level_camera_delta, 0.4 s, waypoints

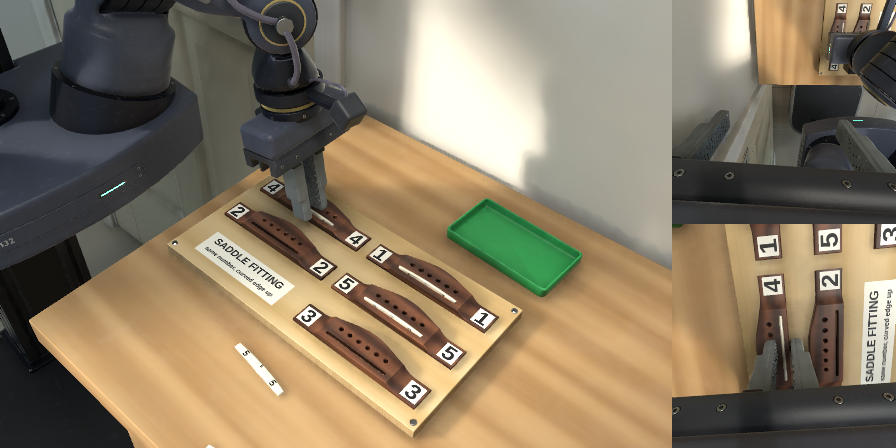R -30 529 578, 12 99 -11, -67 -1 -74, 14. L 0 254 736, 0 100 0, -72 0 -69, 110. Camera 1383, 0 70 72, 100 0 0

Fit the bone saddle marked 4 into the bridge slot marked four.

R501497501500500500501 L500500500500500500500
